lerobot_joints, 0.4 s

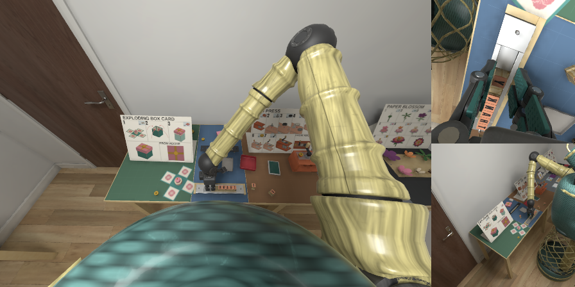R joints 109 5 40 129 -105 -42 29, 435 36 73, 0 -1 -100, 100 5 0, 30. Torso joints 777. Base. Camera 126 2 819, 62 1 -78, 2 -100 0
{"j1.pos": 109.4, "j2.pos": 5.1, "j3.pos": 40.5, "j4.pos": 128.8, "j5.pos": -105.4, "j6.pos": -41.6, "j7.pos": 29.0, "grip.pos": 27, "t1.pos": 777.1, "forward.pos": 0.0, "left.pos": 0.0, "turn_left.pos": 0.0}

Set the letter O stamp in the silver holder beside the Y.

{"j1.pos": 117.5, "j2.pos": 14.3, "j3.pos": 32.8, "j4.pos": 133.4, "j5.pos": -107.0, "j6.pos": -33.8, "j7.pos": 6.8, "grip.pos": 27, "t1.pos": 777.8, "forward.pos": 0.0, "left.pos": 0.0, "turn_left.pos": 0.0}
